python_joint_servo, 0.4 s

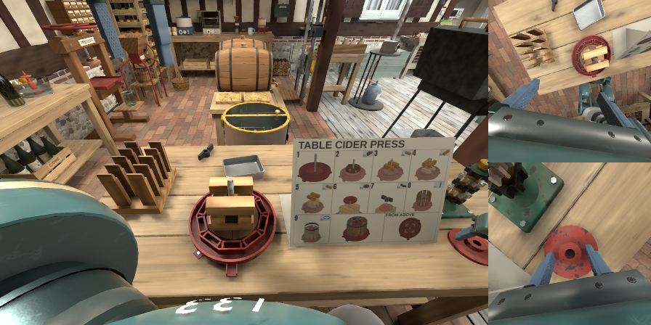R joints 84 42 -111 55 -87 48 -155, 634 -400 24, 33 -5 -94, -15 -99 0, 58. L joints 4 136 18 96 140 -102 17, 334 363 467, 0 0 -100, 0 -100 0, 110. Torso joints 393. Base. Head 29 40. Camera 104 40 530, 67 37 -64, 48 -88 0
right.servo_j([1.463, 0.739, -1.940, 0.959, -1.522, 0.846, -2.713])
right.gripper.move(0.058)
left.servo_j([0.072, 2.381, 0.316, 1.673, 2.441, -1.778, 0.305])
left.gripper.move(0.110)
torso.move(0.393)
base.move(0.000, 0.000, 0.000)
head.move(0.498, 0.701)

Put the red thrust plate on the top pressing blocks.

right.servo_j([1.463, 0.740, -1.940, 0.958, -1.521, 0.846, -2.716])
right.gripper.move(0.018)
